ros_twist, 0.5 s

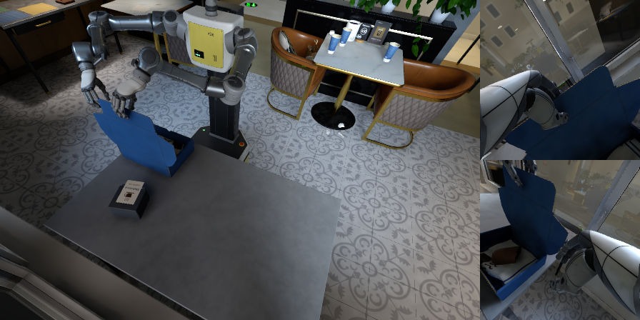R 676 -253 241, -8 33 -94, 94 35 4, 45, tips 14 21 134, 25 81 135, 7 81 135, -11 82 132. L 781 8 343, 25 -10 -96, -96 13 -26, 17, tips 16 -33 134, 25 -70 135, 6 -64 135, -11 -63 132. Base. Camera 1280 699 947, -61 -23 -76, -42 91 6

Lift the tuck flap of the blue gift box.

right_twist: {linear: {x: 0.106, y: -0.041, z: 0.051}, angular: {x: 0.45, y: 0.15, z: -0.52}}
right_gripper: {position: 0.045}
right_thumb: {thumb_x: 0.000, thumb_y: 0.000, thumb_z: 0.000}
right_index: {index_x: 0.000, index_y: 0.000, index_z: 0.000}
right_middle: {middle_x: 0.000, middle_y: 0.000, middle_z: 0.000}
right_ring: {ring_x: 0.000, ring_y: 0.000, ring_z: 0.000}
left_twist: {linear: {x: 0.000, y: -0.001, z: 0.000}, angular: {x: 0.00, y: 0.00, z: 0.00}}
left_gripper: {position: 0.004}
left_thumb: {thumb_x: 0.002, thumb_y: -0.010, thumb_z: 0.000}
left_index: {index_x: 0.000, index_y: 0.011, index_z: 0.000}
left_middle: {middle_x: 0.000, middle_y: 0.015, middle_z: 0.000}
left_ring: {ring_x: 0.000, ring_y: 0.011, ring_z: 0.000}
cmd_vel: {linear: {x: 0.000, y: 0.000}, angular: {z: 0.000}}
